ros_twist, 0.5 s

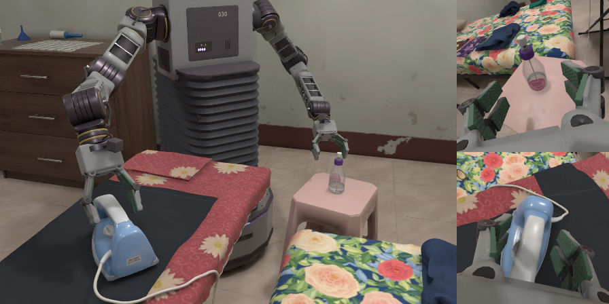R 813 -571 320, 54 5 -84, 8 -100 -1, 75. L 472 296 143, 81 -35 -46, -40 -92 0, 95. Camera 1624 -718 781, -82 42 -39, 46 89 -2

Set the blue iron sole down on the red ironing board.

right_twist: {linear: {x: -0.063, y: -0.005, z: 0.148}, angular: {x: 0.00, y: 0.00, z: 0.00}}
right_gripper: {position: 0.075}
left_twist: {linear: {x: 0.000, y: 0.001, z: 0.001}, angular: {x: 0.00, y: 0.00, z: 0.00}}
left_gripper: {position: 0.095}
